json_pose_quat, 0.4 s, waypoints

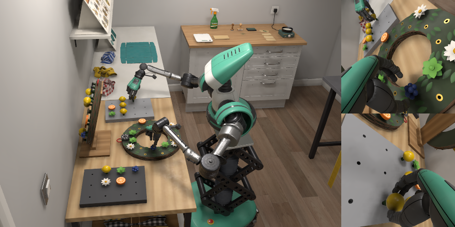R 557 -451 69, 25 -11 -96, 42 91 0, 33, tips 15 22 125, 24 68 126, 6 70 125, -10 40 64, -21 39 58. L 460 87 90, 19 1 -98, -10 99 0, 44, tips 14 -16 125, 24 -75 125, 7 -75 125, -10 -42 57, -22 -41 52. Base. Camera 583 1560 1271, -12 -82 -56, -99 13 2
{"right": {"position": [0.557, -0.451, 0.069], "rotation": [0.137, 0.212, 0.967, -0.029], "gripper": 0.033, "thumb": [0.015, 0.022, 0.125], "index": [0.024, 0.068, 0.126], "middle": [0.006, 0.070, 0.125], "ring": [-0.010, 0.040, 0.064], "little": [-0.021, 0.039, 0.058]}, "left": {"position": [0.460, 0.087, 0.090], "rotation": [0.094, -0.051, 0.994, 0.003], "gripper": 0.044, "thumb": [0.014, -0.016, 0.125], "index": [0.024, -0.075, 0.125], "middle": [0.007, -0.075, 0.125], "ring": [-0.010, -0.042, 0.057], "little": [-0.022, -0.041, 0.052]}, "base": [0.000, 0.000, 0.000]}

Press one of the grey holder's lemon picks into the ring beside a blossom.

{"right": {"position": [0.544, -0.426, 0.107], "rotation": [0.139, 0.179, 0.974, -0.024], "gripper": 0.018, "thumb": [0.016, 0.031, 0.123], "index": [0.023, 0.064, 0.125], "middle": [0.006, 0.064, 0.124], "ring": [-0.010, 0.040, 0.060], "little": [-0.020, 0.039, 0.055]}, "left": {"position": [0.508, 0.147, 0.104], "rotation": [0.069, -0.115, 0.991, 0.008], "gripper": 0.058, "thumb": [0.015, -0.009, 0.125], "index": [0.024, -0.085, 0.125], "middle": [0.007, -0.085, 0.125], "ring": [-0.010, -0.040, 0.065], "little": [-0.021, -0.040, 0.059]}}
